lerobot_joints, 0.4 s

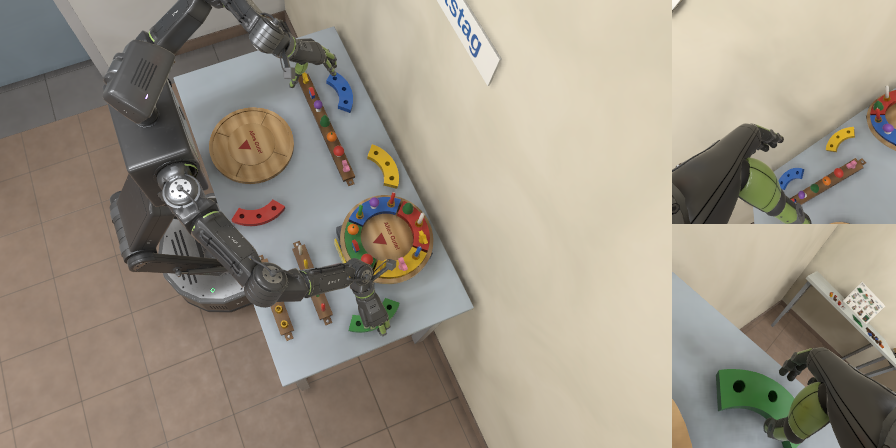R joints 89 71 -123 75 55 -62 108, 435 -639 48, 0 -2 -100, 11 -99 2, 61, tips 15 9 125, 24 85 125, 6 85 125, -10 40 66, -22 39 60. L joints 123 9 -82 84 86 -97 74, 469 -43 479, 0 0 -100, -100 0 0, 96, tips 15 12 123, 21 -106 124, 4 -106 125, -13 -107 122, -28 -104 102. Torso joints 454. Base. Camera 189 -892 1712, 14 33 -93, 93 -37 1
{"right_j1.pos": 88.6, "right_j2.pos": 71.1, "right_j3.pos": -122.7, "right_j4.pos": 74.6, "right_j5.pos": 55.1, "right_j6.pos": -62.1, "right_j7.pos": 107.9, "right_grip.pos": 64, "right_thumb_x.pos": 15.0, "right_thumb_y.pos": 8.6, "right_thumb_z.pos": 124.5, "right_index_x.pos": 23.8, "right_index_y.pos": 84.9, "right_index_z.pos": 125.5, "right_middle_x.pos": 6.0, "right_middle_y.pos": 85.2, "right_middle_z.pos": 124.9, "right_ring_x.pos": -10.1, "right_ring_y.pos": 40.2, "right_ring_z.pos": 66.1, "right_little_x.pos": -21.5, "right_little_y.pos": 39.2, "right_little_z.pos": 59.6, "left_j1.pos": 123.5, "left_j2.pos": 9.0, "left_j3.pos": -82.2, "left_j4.pos": 83.5, "left_j5.pos": 85.7, "left_j6.pos": -96.8, "left_j7.pos": 74.1, "left_grip.pos": 100, "left_thumb_x.pos": 15.1, "left_thumb_y.pos": 12.0, "left_thumb_z.pos": 123.1, "left_index_x.pos": 21.1, "left_index_y.pos": -105.7, "left_index_z.pos": 124.2, "left_middle_x.pos": 4.0, "left_middle_y.pos": -106.2, "left_middle_z.pos": 125.3, "left_ring_x.pos": -12.5, "left_ring_y.pos": -106.9, "left_ring_z.pos": 121.6, "left_little_x.pos": -28.1, "left_little_y.pos": -104.4, "left_little_z.pos": 102.2, "t1.pos": 453.8, "forward.pos": 0.0, "left.pos": 0.0, "turn_left.pos": 0.0}

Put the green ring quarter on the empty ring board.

{"right_j1.pos": 87.7, "right_j2.pos": 70.5, "right_j3.pos": -122.4, "right_j4.pos": 73.5, "right_j5.pos": 55.7, "right_j6.pos": -61.2, "right_j7.pos": 108.4, "right_grip.pos": 64, "right_thumb_x.pos": 15.1, "right_thumb_y.pos": 8.7, "right_thumb_z.pos": 124.5, "right_index_x.pos": 23.8, "right_index_y.pos": 85.1, "right_index_z.pos": 125.5, "right_middle_x.pos": 5.9, "right_middle_y.pos": 85.2, "right_middle_z.pos": 124.9, "right_ring_x.pos": -10.2, "right_ring_y.pos": 40.2, "right_ring_z.pos": 66.2, "right_little_x.pos": -21.2, "right_little_y.pos": 39.3, "right_little_z.pos": 59.7, "left_j1.pos": 123.5, "left_j2.pos": 9.0, "left_j3.pos": -82.2, "left_j4.pos": 83.5, "left_j5.pos": 85.7, "left_j6.pos": -96.8, "left_j7.pos": 74.1, "left_grip.pos": 100, "left_thumb_x.pos": 15.1, "left_thumb_y.pos": 12.0, "left_thumb_z.pos": 123.1, "left_index_x.pos": 21.1, "left_index_y.pos": -105.7, "left_index_z.pos": 124.2, "left_middle_x.pos": 4.0, "left_middle_y.pos": -106.2, "left_middle_z.pos": 125.3, "left_ring_x.pos": -12.5, "left_ring_y.pos": -106.9, "left_ring_z.pos": 121.6, "left_little_x.pos": -28.1, "left_little_y.pos": -104.4, "left_little_z.pos": 102.2, "t1.pos": 453.8, "forward.pos": 0.0, "left.pos": 0.0, "turn_left.pos": 0.0}
